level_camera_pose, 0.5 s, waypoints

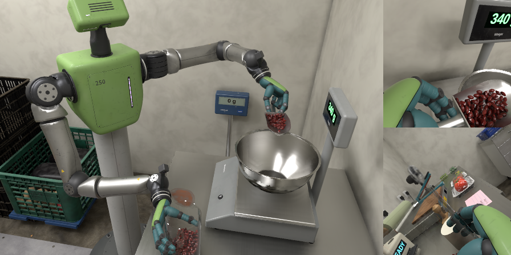R -24 697 545, 77 17 -61, -61 -7 -79, 92, tips 20 -11 123, 20 97 124, 3 96 126, -13 96 122, -28 103 103. L 288 503 907, -20 73 -65, -97 -6 24, 9, tips 15 -33 124, 24 -60 125, 7 -54 126, -10 -43 56, -22 -42 51. Camera 775, 0 53 85, 100 0 0
R494674386577517439439493421092t500500500i500500500m500500500r500500500l500500500 L572626477480573435403494524009t500500500i500500500m500500500r500500500l500500500

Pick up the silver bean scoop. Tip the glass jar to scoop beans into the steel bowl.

R494674386577517439439493421079t499508501i501493502m500493500r500499500 L572625476482577439403496523000t501486495i499508497m499505497l501501501
